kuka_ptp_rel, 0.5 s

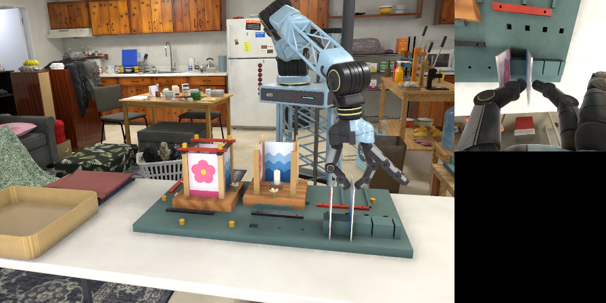R joints -22 66 40 62 -35 61 -59, 703 594 172, -4 9 -99, -47 88 10, 9, tips 0 -19 174, 30 120 161, 0 14 176, -30 121 160. Torso joints 607. Base. Camera 1642 988 542, -71 -64 -27, -66 75 -3

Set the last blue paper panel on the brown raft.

GRIP(1.7)
SET_thumb({thumb_x 0.0, thumb_y 8.2, thumb_z -0.6})
SET_middle({middle_x 0.0, middle_y -9.8, middle_z -0.3})
